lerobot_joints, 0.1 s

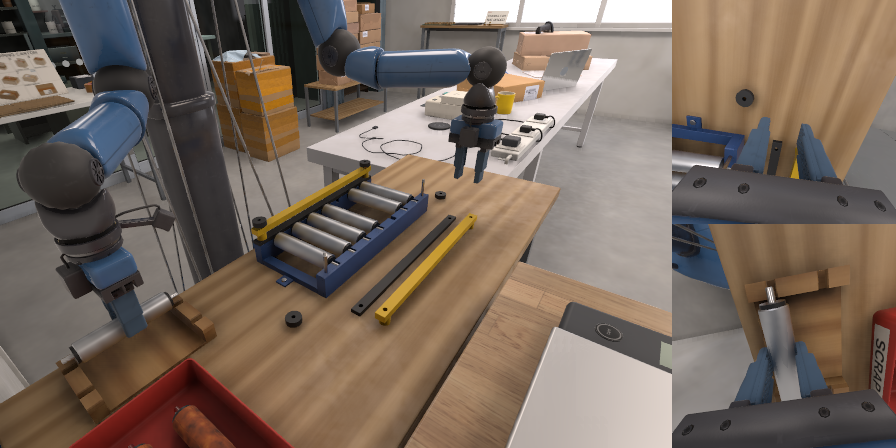R joints 40 -15 105 0 -91 52, 282 -384 53, 0 0 -100, 100 -3 0, 30. L joints 10 15 79 0 -93 -101, 521 289 85, 0 0 -100, 100 -2 0, 34. Torso joints 845. Base. Camera 766 -497 435, -54 66 -52, 79 61 -4
{"right_j1.pos": 39.8, "right_j2.pos": -14.6, "right_j3.pos": 105.5, "right_j4.pos": 0.0, "right_j5.pos": -90.8, "right_j6.pos": 51.9, "right_grip.pos": 32, "left_j1.pos": 9.5, "left_j2.pos": 14.6, "left_j3.pos": 78.6, "left_j4.pos": 0.2, "left_j5.pos": -93.2, "left_j6.pos": -100.6, "left_grip.pos": 37, "t1.pos": 845.0, "forward.pos": 0.0, "left.pos": 0.0, "turn_left.pos": 0.0}

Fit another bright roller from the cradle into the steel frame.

{"right_j1.pos": 39.4, "right_j2.pos": -14.8, "right_j3.pos": 107.6, "right_j4.pos": 0.0, "right_j5.pos": -92.8, "right_j6.pos": 51.2, "right_grip.pos": 20, "left_j1.pos": 9.5, "left_j2.pos": 14.6, "left_j3.pos": 78.6, "left_j4.pos": 0.2, "left_j5.pos": -93.1, "left_j6.pos": -100.6, "left_grip.pos": 37, "t1.pos": 845.0, "forward.pos": -0.1, "left.pos": 0.0, "turn_left.pos": 0.0}
